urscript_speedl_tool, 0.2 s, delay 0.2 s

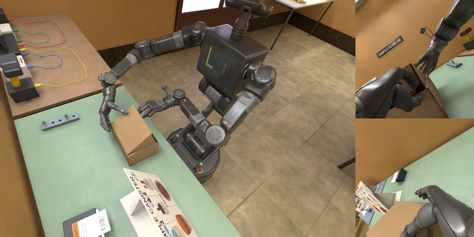R -195 706 556, 74 24 -63, -66 42 -62, 96, tips 16 -12 123, 21 105 124, 4 106 126, -12 107 122, -27 101 104. L -87 737 630, -62 71 -35, 57 71 42, 26, tips 15 -26 124, 24 -68 125, 6 -66 125, -10 -41 66, -22 -39 59. Base. Camera 1648, 11 76 65, 99 -14 0

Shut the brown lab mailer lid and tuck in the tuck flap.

speedl(in_tool([-0.025, -0.013, 0.008, -0.11, -0.04, -0.40]), a=5) # right
rq_move(0) # right
set_thumb([0.000, 0.000, 0.000]) # right
set_index([0.000, 0.000, 0.000]) # right
set_middle([0.000, 0.000, 0.000]) # right
set_ring([0.000, 0.000, 0.000]) # right
set_little([0.000, 0.000, 0.000]) # right
speedl(in_tool([0.001, 0.012, -0.013, 0.00, 0.00, 0.00]), a=5) # left
rq_move(183) # left
set_thumb([0.000, 0.000, 0.000]) # left
set_index([0.000, 0.000, 0.000]) # left
set_middle([-0.001, -0.005, 0.002]) # left
set_ring([0.000, 0.000, 0.000]) # left
set_little([0.000, 0.000, 0.000]) # left
set_base([0.000, 0.000, 0.00])
